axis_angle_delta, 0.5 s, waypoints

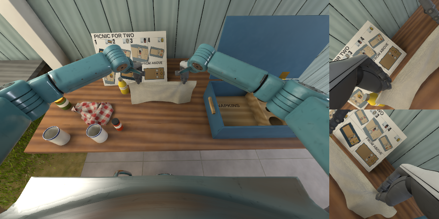R 590 -97 167, 0 0 -100, 98 18 0, 0, tips 15 33 124, 21 47 124, 5 47 126. L 587 130 166, 0 0 -100, -99 16 0, 0, tips 14 -38 125, 22 -48 125, 4 -47 126. Base. Head 0 57. Camera 113 0 629, 54 0 -84, 0 -100 0

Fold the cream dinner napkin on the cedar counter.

right position: -1.3 0.0 -0.8; rotation: 0.05 -0.97 0.24 0.2; thumb: 0.4 3.4 -1.5; index: -0.3 -2.0 -1.0; middle: 0.0 -1.1 -0.6
left position: -1.3 0.0 -0.8; rotation: -0.19 -0.96 -0.20 0.2; thumb: 0.6 -3.7 -1.8; index: -0.4 2.1 -1.2; middle: 0.1 1.1 -0.6
head: -0.1 -0.2
